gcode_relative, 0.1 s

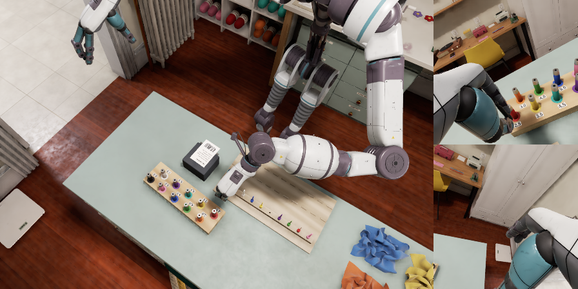R 750 -291 586, -1 0 -100, 98 -20 -1, 119, tips 21 -13 152, 30 130 154, 6 130 155. L 713 165 161, 7 -12 -99, -99 -15 -5, 0, tips 21 -46 152, 25 -72 154, 9 -55 79. Base. Camera 1027 415 1242, -35 -33 -87, -70 72 1

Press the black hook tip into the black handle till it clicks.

T2 G91 G1 X13.7 Y-24.8 Z1.0 A0.0 B0.2 C-0.5 S0.0
